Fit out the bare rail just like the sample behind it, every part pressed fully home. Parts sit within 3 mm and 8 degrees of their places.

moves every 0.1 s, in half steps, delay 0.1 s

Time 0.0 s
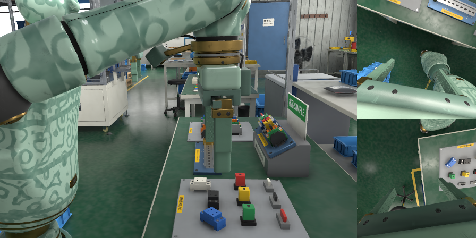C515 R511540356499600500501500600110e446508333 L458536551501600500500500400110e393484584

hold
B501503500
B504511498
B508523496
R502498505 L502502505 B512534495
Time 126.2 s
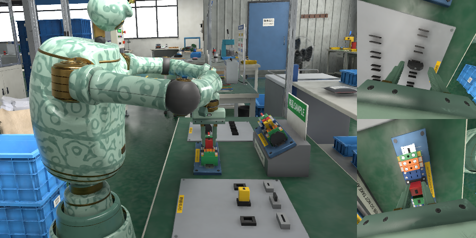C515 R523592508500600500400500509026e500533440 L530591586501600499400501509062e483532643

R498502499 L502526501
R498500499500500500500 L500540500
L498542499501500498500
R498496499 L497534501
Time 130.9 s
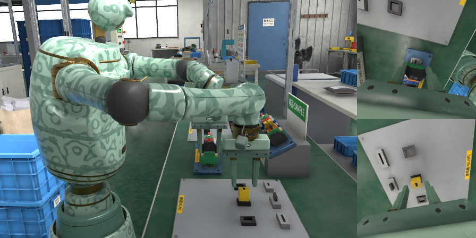C515 R538591430499600500400499509041e473527400 L521590483499600499400500509047e508530555

L499548502
L499542502
L499528502
L499520502
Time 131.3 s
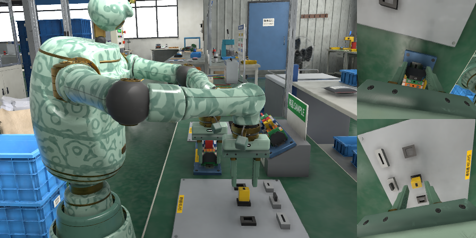C515 R538591430499600500400499509041e473527400 L521598484500600499400500509047e507535555

L499518502
L500518500
L498518499
L498518499
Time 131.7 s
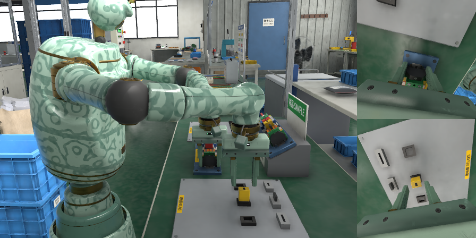C515 R538591430499600500400499509041e473527400 L521599484500600499400500509047e507536555

hold
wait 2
R500520500 L499508497498500499513
R500538500 L499500497
R501542498 L499498497
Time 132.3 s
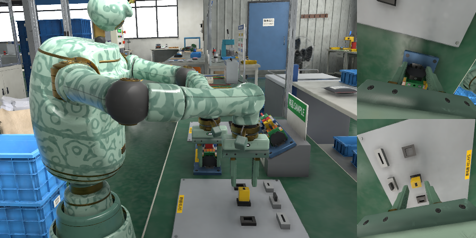C515 R537594430499600500400499509041e473529400 L521600484500600499400500509060e507537555

R500528500 L499492502500500500500
R499514502
hold
hold
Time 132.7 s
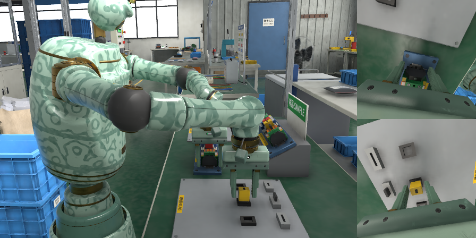C515 R538599430499600500400499509041e474531400 L521599484500600499400500509060e507536555

R498500499500500500475
hold
hold
R499498502
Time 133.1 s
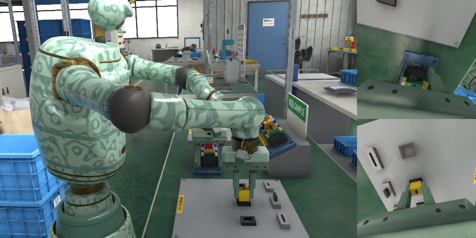C515 R538599430499600500400499509026e473531400 L521599484500600499400500509060e507536555

hold
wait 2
R500478500 L498476499
R499456506 L499452502
R490444540 L501422512
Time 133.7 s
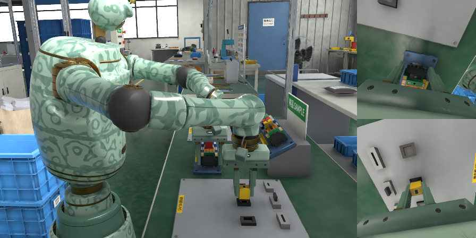C515 R538595430499600500400499509026e473529400 L521595484500600499400500509060e508533556

R481448576 L501408528
R479458602 L506422560
R477468610 L508448591
R476474612 L509476609
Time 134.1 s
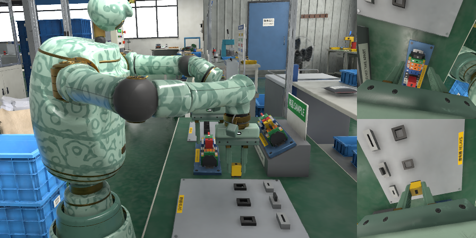C515 R534587449500600499400500509026e478526404 L522580495501600499400501509060e511523568

R476474612 L510490617e511500615
R474476611 L509498618
R474476611 L509500618
R474476611 L509500618
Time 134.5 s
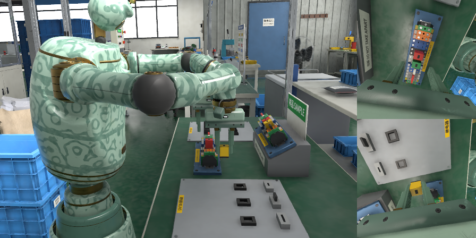C515 R528581475500600499400500509026e487525413 L525578522501600498400501509060e512523592

R477478610e544488565 L510500617
R477490610 L508500616
R477506606 L508500616
R482532579 L510500617
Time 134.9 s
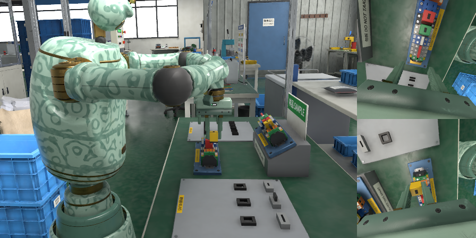C515 R524580497499600499400499509026e496524429 L527578545501600499400502509060e506524613

R488546548 L510500617
R494540519 L508500616
R497522505 L508498611
L507498592
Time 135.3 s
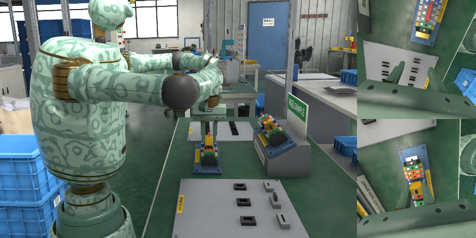C515 R523587501499600500400499509026e498530433 L529578566502600499400502509060e495525632

R498502499 L504500568
L503502540
L503500520
hold
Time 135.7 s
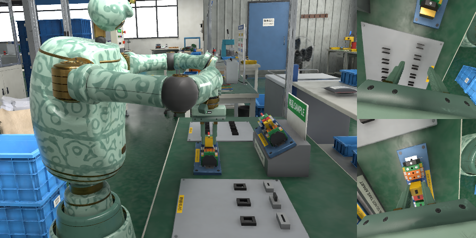C515 R523588501499600500400499509026e498530433 L530578576501600499400501509060e490526637

L499498502
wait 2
R500504500
R500510500
R498516499
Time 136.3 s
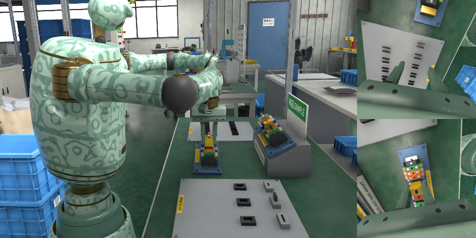C515 R523589501499600499400499509026e498530433 L530578576501600500400501509060e490525637

R498516499
R498516499
R498520499
R498524499
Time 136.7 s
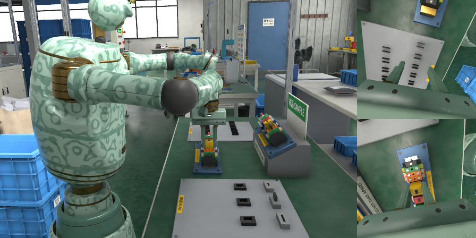C515 R523590501500600500400500509026e498532433 L530578576501600500400501509060e490525637

R498526499
hold
R498518499
hold
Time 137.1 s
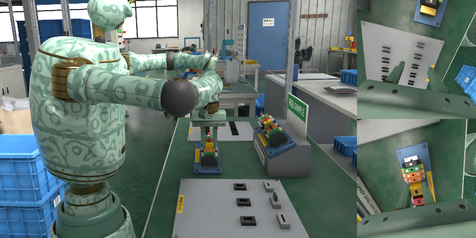C515 R523592501500600500400500509026e498532433 L530578576501600500400501509060e490526637

hold
R498510499500500500511
R498502499
R500494500500500500500
hold
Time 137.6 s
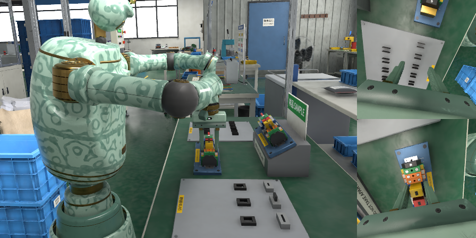C515 R523592501499600499400500509037e498533433 L531578576501600500400501509060e490526637

hold
R500498500
hold
hold
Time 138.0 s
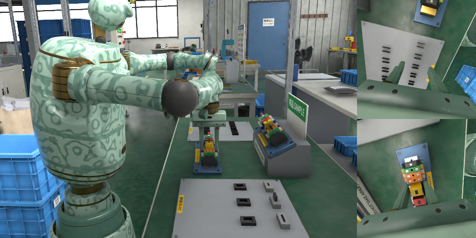C515 R523592501499600499400500509037e498532433 L530578576501600500400501509060e490525637

hold
hold
R498478499
R500454496
R509432480
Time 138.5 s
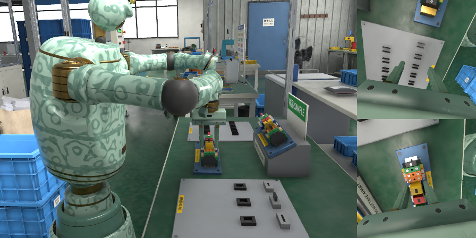C515 R523587501500600500400500509037e498530433 L530578576501600500400501509060e490525637

R518430458
R534452430
R544488410
R548514399
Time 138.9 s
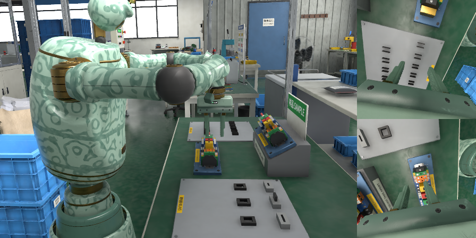C515 R529578487499600500400499509037e494523424 L530578576501600499400501509060e490525637

R546524402
R545528404
R546528402498500499484
R546528402
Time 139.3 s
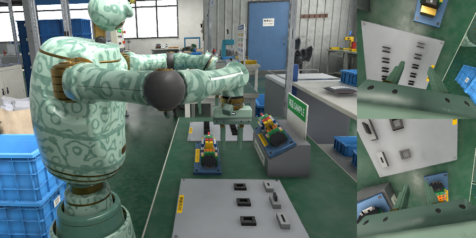C515 R539584467499600500400499509031e489525416 L530578576501600499400501509060e490525637

R547528400
R546528402
R547528400
R545528404
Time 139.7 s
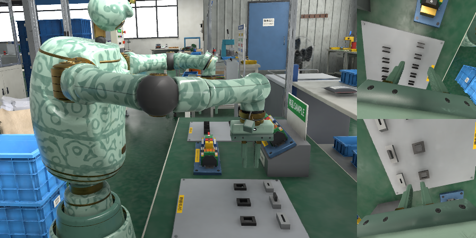C515 R549590447499600500400499509021e486527412 L530578576501600500400501509060e490525637

R543526407
R536522424
R527516446
R517508468
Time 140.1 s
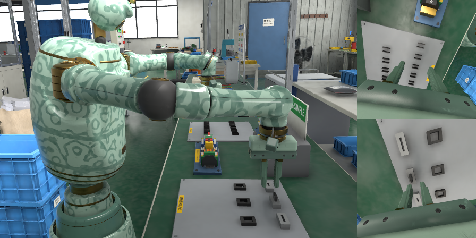C515 R557595430499600500400499509021e487529414 L530578576501600500400501509060e490525637

R509504484
hold
R500500500500500500500
R499498502
hold
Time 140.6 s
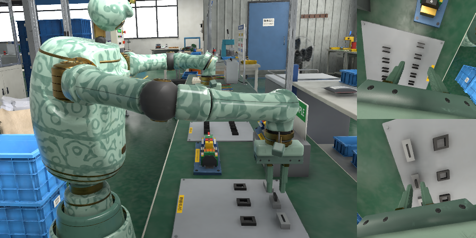C515 R558595428499600500400499509021e488530415 L530578576501600500400501509060e490525637

hold
hold
R500512500
R500524500
R497526501
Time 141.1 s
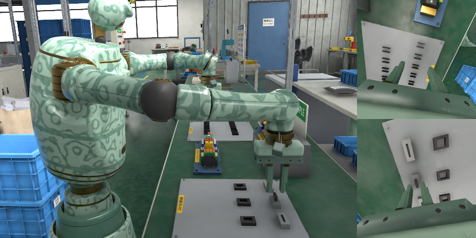C515 R558598428499600500400499509021e488531415 L530578576501600500400501509060e490525637

R498518499
R498510499
hold
hold
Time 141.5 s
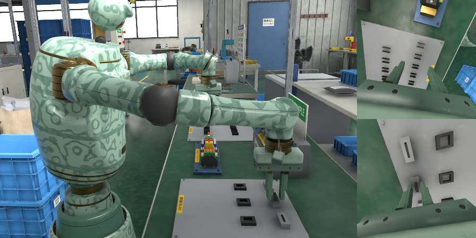C515 R558600428499600500400499509021e488532415 L530578576501600500400501509060e490525637

R500498500500500500479
hold
hold
hold
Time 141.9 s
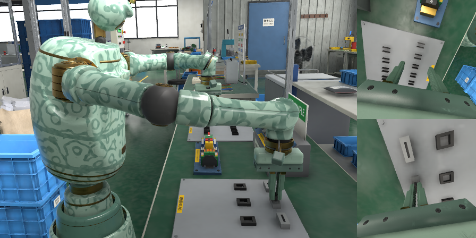C515 R558600428499600500400499509006e488532416 L530578576501600500400501509060e490525637

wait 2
R497476501
R495454504
R483434527
R470434555
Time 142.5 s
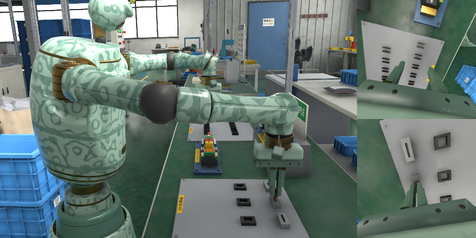C515 R557593430499600499400499509006e487528414 L530578576501600500400501509060e490525637

R457450579
R449474595
R443490601
R442496603
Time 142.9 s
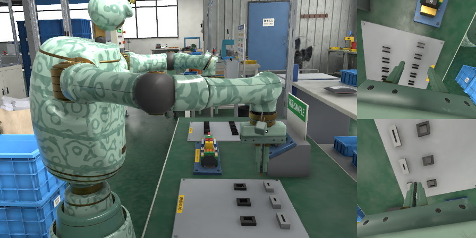C515 R549586446500600499400500509006e485525411 L530578576501600500400501509060e490525637

R441498605
R444498604
R443500606
R444500604
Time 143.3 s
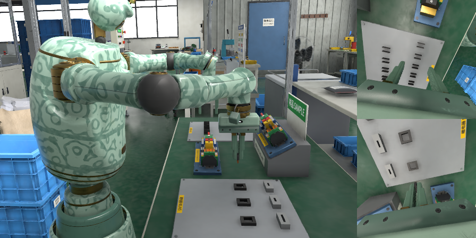C515 R537585467500600499400500509006e489526415 L530578576501600500400501509060e490525637

R443498606
R446498600
R453498582
R465498561
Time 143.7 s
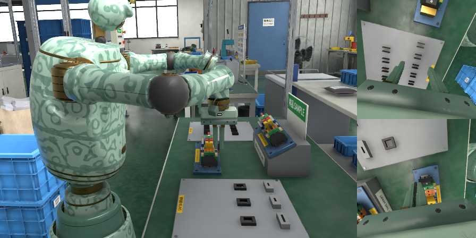C515 R526585488499600499400499509006e494528424 L530578576501600500400501509060e490525637

R478498536
R488500518
R496500507
hold
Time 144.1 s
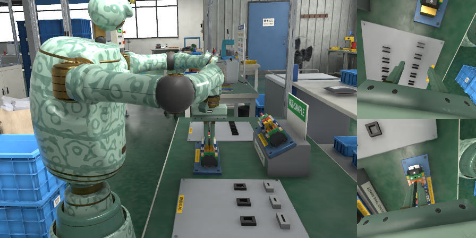C515 R522585494499600499400499509006e496529428 L530578576501600500400501509060e490525637

hold
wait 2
R498504499
R498510499
R500514500
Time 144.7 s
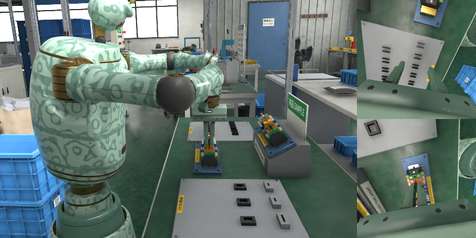C515 R522586494499600499400499509006e496529428 L530578576501600500400501509060e490525637

R500516500
R500516500
R498516499
R498516499
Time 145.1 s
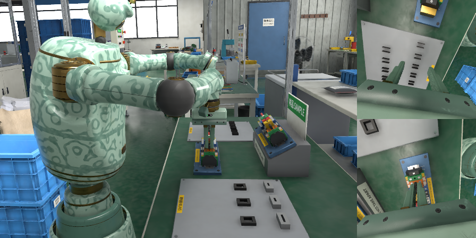C515 R522589494499600500400499509006e496531428 L530578576501600500400501509060e490525637

R498514499
hold
hold
R498510499500500500500
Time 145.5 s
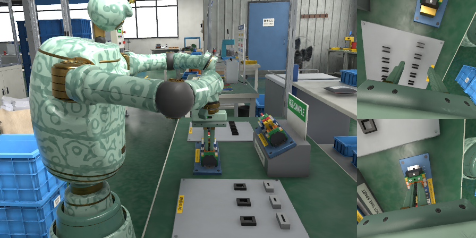C515 R522590494499600500400499509006e496532428 L530578576501600500400501509060e490525637

hold
R498510499500500500513
R498506499
R500496500
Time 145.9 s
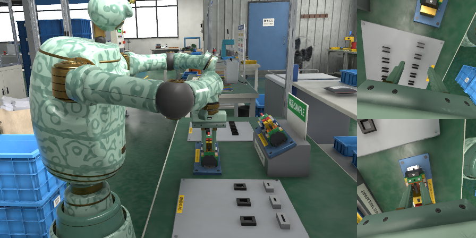C515 R522591494499600500400499509019e495532428 L530578576501600500400501509060e490526637

R500494500
hold
hold
hold
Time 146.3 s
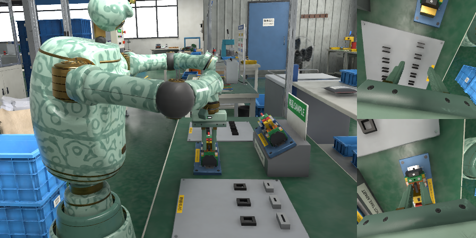C515 R522590494499600500400499509019e495532428 L530578576501600500400501509060e490525637

R500482500
R497460496
R492434482
R485420465
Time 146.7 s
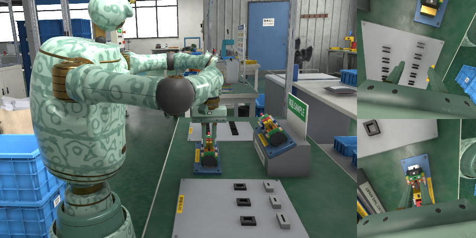C515 R522583493500600500400500509019e495528426 L530578576501600500400501509060e490525637

R482412449
R480416444500500500540
R483432452499500502540
R487450466499500502536
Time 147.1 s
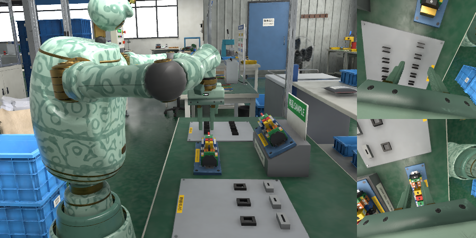C515 R518567483500600500400500509055e489518417 L530578576501600499400501509060e490525637

R493470480
R495484488
hold
hold
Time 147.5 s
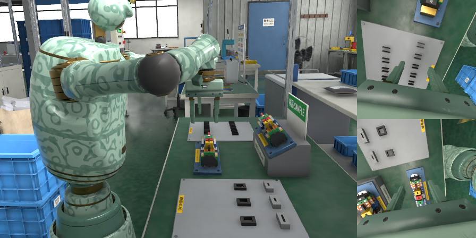C515 R517562480500600500400500509060e487515415 L530578576501600500400501509060e490525637

hold
hold
hold
hold
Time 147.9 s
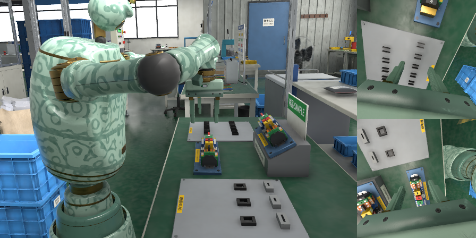C515 R517562480499600500400499509060e487515415 L530578576501600500400501509060e490525637

hold
hold
hold
hold
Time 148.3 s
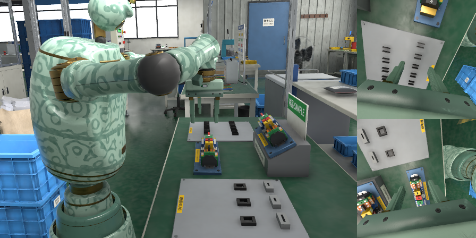C515 R517562480499600500400499509060e487515415 L530578576501600500400501509060e490525637

done
